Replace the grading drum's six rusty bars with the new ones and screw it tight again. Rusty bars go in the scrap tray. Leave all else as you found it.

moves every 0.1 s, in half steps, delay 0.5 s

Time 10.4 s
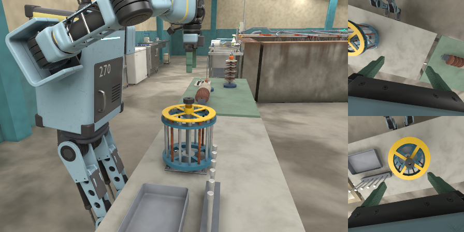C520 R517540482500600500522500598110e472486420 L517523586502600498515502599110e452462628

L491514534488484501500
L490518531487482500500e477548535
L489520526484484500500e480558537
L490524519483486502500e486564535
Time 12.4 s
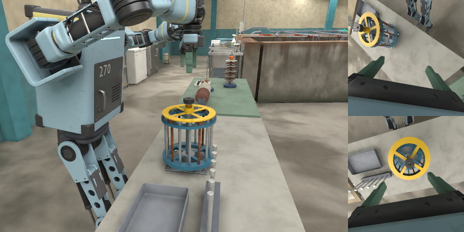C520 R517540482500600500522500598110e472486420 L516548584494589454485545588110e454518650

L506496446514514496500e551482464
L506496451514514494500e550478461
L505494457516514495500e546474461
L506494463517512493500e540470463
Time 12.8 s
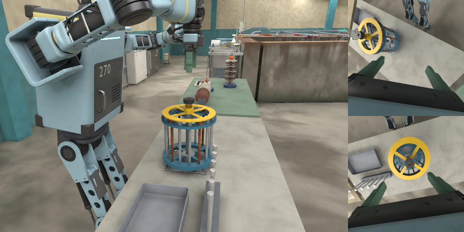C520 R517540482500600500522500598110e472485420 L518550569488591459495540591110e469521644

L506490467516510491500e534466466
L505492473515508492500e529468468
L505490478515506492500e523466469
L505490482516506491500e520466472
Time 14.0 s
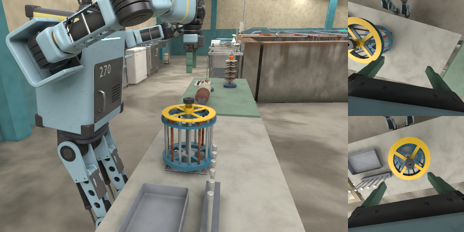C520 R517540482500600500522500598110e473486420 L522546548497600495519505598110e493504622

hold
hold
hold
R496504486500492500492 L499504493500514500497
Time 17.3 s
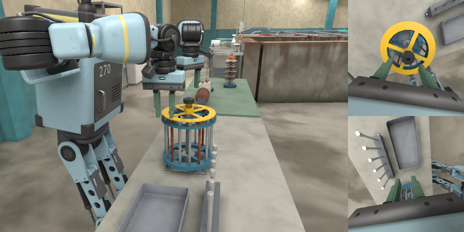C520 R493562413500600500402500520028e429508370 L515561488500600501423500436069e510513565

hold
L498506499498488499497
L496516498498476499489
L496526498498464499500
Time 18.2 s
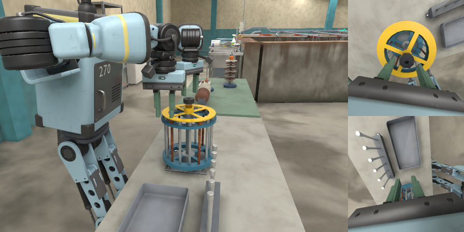C520 R493562413500600500402500520028e429508370 L515566487500600499430500429058e510515565

L500506500
hold
hold
hold
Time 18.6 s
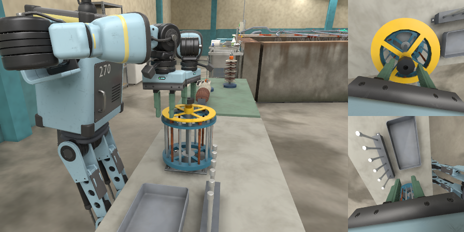C520 R493562413500600500402500520028e429508370 L514574487501600499443499418058e510519565

hold
L500502500500486500500
L500502500500466500500
L500502500500436500500
L500502500500408500500
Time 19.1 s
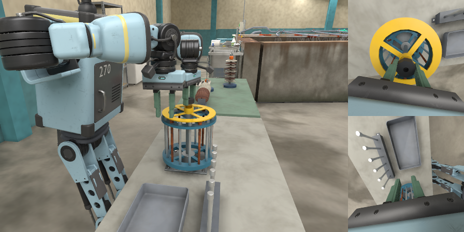C520 R493562413500600500402500520028e429508370 L515575487501600498443499418042e510520566

L500502500500392500500
L498502499500390500500e500500500
L498502499500390500500
L498502499500390500500
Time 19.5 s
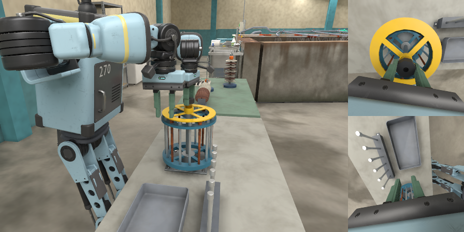C520 R493562413500600500402500520028e429508370 L515575487501600498458499409042e510520566

R500500500 L498502499500390500500
L499502497500392500500e499500497
L499502497500390500500
L499502497500390500500
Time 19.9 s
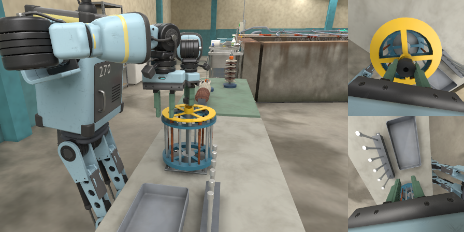C520 R493562413500600500402500520028e429508370 L515575487501600498536498407042e510521566

L499502497499390502500
L501502498499390502500e500502500
L501502498499390502500
L502502496499390502500
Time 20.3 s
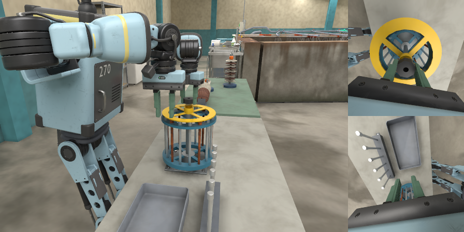C520 R493562414500600500402500520028e429508370 L515575487501600499593498463042e510521566

L502502496499390502500
L501502498498390499500
L503502499498390499500e501504503
L503502499498390499500
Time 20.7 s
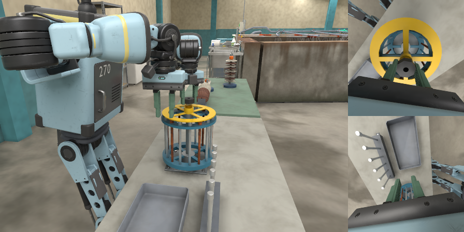C520 R492562413500600500402500520028e429508370 L514575487501600499590499543042e510522565

L503502499498390499500
L503502499498390499500
L503502499498390499500e499504502
L503502499498392499500
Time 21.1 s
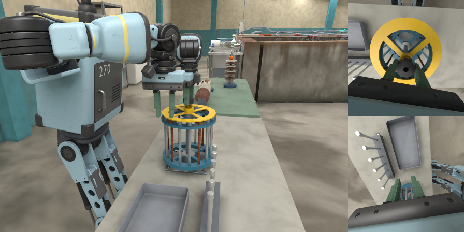C520 R493562413500600500402500520028e429508370 L514575487501600499530500595042e510524565

L502502501498400499500
L502502501498416499500
L502504501498452499500
L502504501498484499500
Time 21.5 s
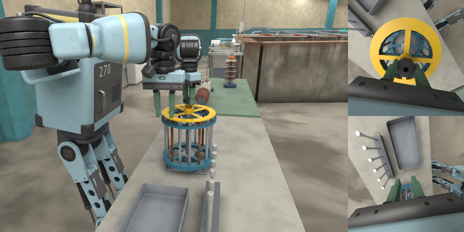C520 R492562413500600500402500520028e429508370 L514575487501600499450501587042e510525565

hold
hold
L500500500500500500500
hold
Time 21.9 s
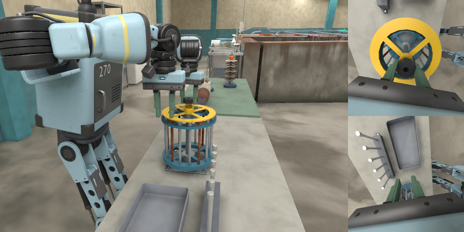C520 R493562413500600500402500520028e429508370 L514575487500600499407501537042e510526565

hold
hold
L500500500500500500511
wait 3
L500500500500514500500
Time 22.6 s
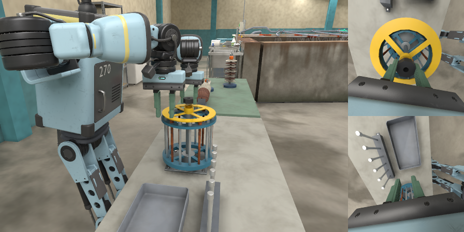C520 R493562413500600500402500520028e429508370 L514575487500600499406501534042e510527565

L502502501498546499500
L502504501498576499500
L500502500500598500500
L500500500500612500500e501488498
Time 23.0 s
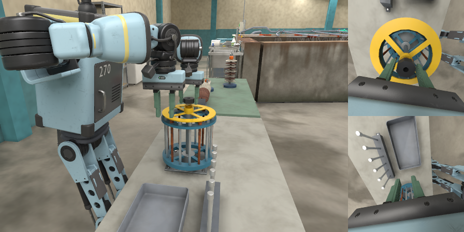C520 R493562413500600500402500520028e429508370 L514575487500600499406501534053e510527565

L500500500500616500500
L500500500501616498500
L500500500500616500500e500490500
L500500500500616500500
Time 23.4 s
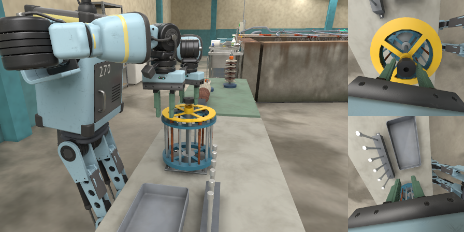C520 R493562413500600500402500520028e429508370 L515575487501600498421502562053e510527565

L500500500500616500500
L500502500500616500500
L500500500500616500500e502490501
L500500500500616500500
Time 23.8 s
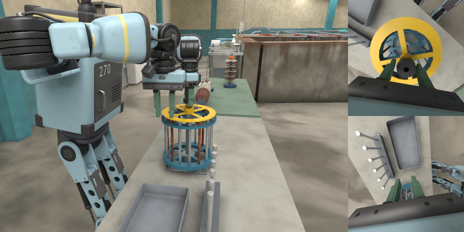C520 R493562413500600500402500520028e429508370 L514575487501600499496501600053e510525565

L502498501501616498500
L500498500501616498500
L500500500500618500500e502492501
L500502500500618500500
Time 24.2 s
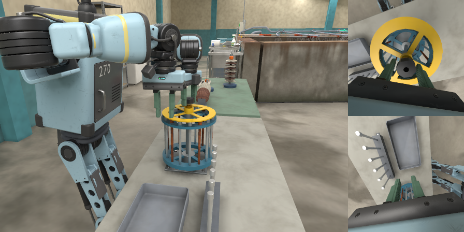C520 R493562413500600500402500520028e429508370 L514575487501600499575500567053e510524565

L500500500500616500500
L500498500500616500500e500492500
L500500500500616500500
L500500500500616500500
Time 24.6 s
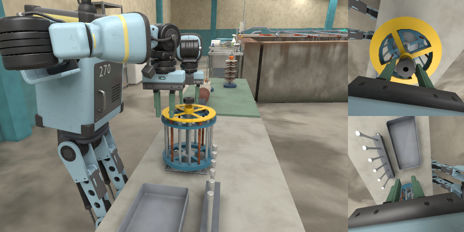C520 R493562413500600500402500520028e429508370 L515575487501600499599498485053e510522565

L500502500500616500500
L500500500500616500500e500492500
L500500500501616498500
L500498500498610499500
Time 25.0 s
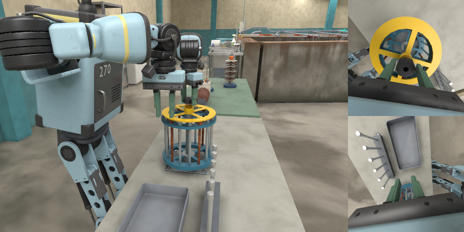C520 R493562413500600500402500520028e429508370 L514575487501600499550498413053e510521565

L500502500500598500500
L502500501500574500500
L500500500500538500500
hold
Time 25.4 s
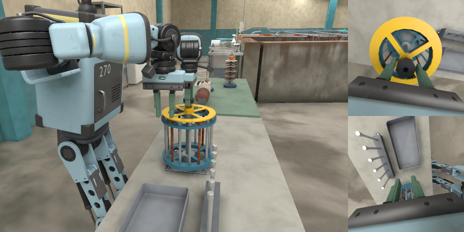C520 R493562413500600500402500520028e429508370 L514575487501600499465499406053e510521565

hold
L500500500500500500477
hold
hold
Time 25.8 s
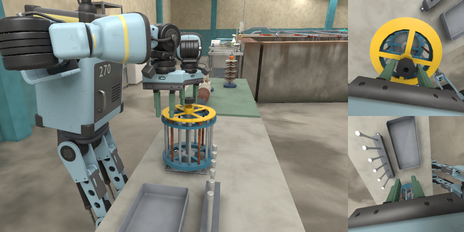C520 R493562413500600500402500520028e429508370 L515575487501600499412500453053e510521565

hold
L500500500500498500500
L500500500500472500500e500492500
L500500500500438500500
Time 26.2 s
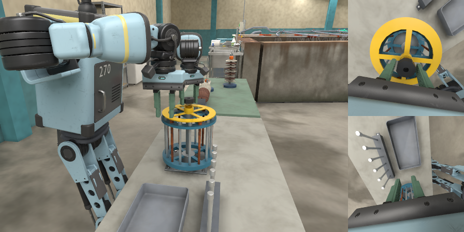C520 R493562413500600500402500520028e429508370 L514575487501600498410500457046e510521566

L500500500500410500500
L500500500500392500500
L500500500500386500500
L500500500500384500500e500500500
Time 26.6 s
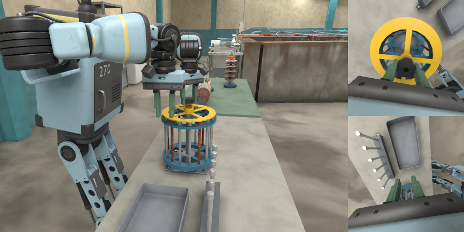C520 R493562413500600500402500520028e429508370 L514575487501600498411500454042e510521566

L500500500499384502500
L500500500499384502500
L501500498500382500500e500502500
L501500498498382499500
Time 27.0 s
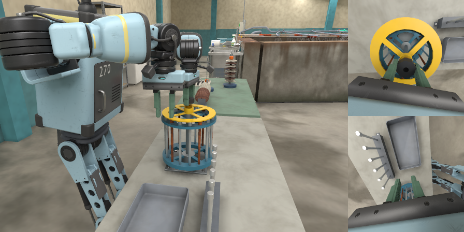C520 R493562413500600500402500520028e429508370 L514575487501600499463499407042e510521566

L501500498498384499500
L501500498498384499500e499502502
L501500498498384499500
L501500498498384499500
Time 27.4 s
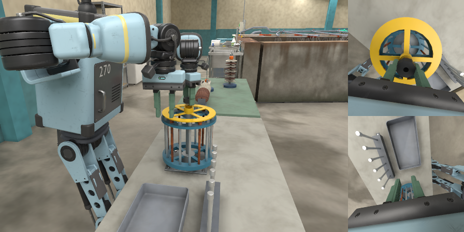C520 R493562413500600500402500520028e429508370 L514575487501600499548499412042e510521565

L501500498498384499500
L501500498498384499500e501502503
L501500498498384499500
L501500498498382499500
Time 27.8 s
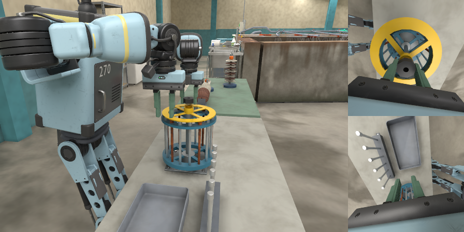C520 R493562413500600500402500520028e429508370 L514575487501600499598499481042e510522565

L501500498498382499500
L501500498500384500500e500502500
L501500498500384500500
L501500498500384500500
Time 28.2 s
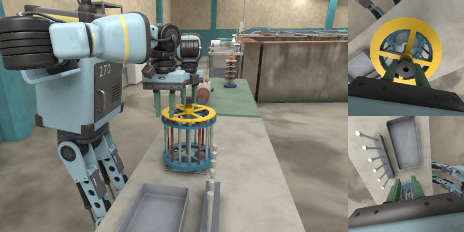C520 R493562413500600500402500520028e429508370 L514575487501600499577500564042e510523565

L501500498500384500500
L500500500500384500500e499504502
L500500500500394500500
L500500500500412500500
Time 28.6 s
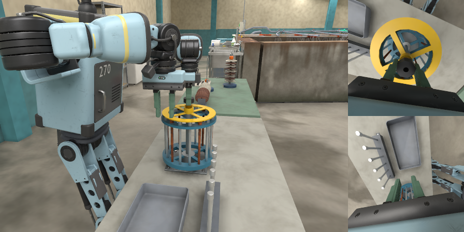C520 R493562413500600500402500520028e429508370 L514575487501600499499501600042e510524565

L500500500500444500500
L500502500500478500500
hold
hold
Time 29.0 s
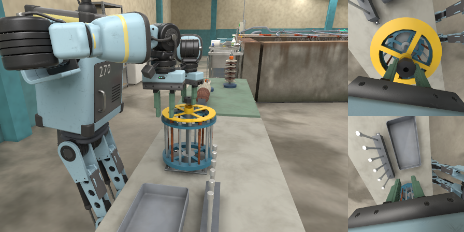C520 R493562413500600500402500520028e429508370 L514575487501600498423501564042e510526565

L500502500500500500511
hold
L500500500
hold
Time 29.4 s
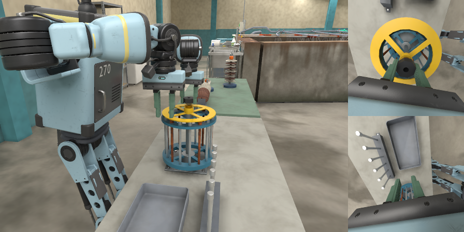C520 R493562413500600500402500520028e429508370 L514575487501600498406501534042e510527565

L500500500500514500500
L500500500500546500500
L500500500500576500500e502490501
L500500500500600500500
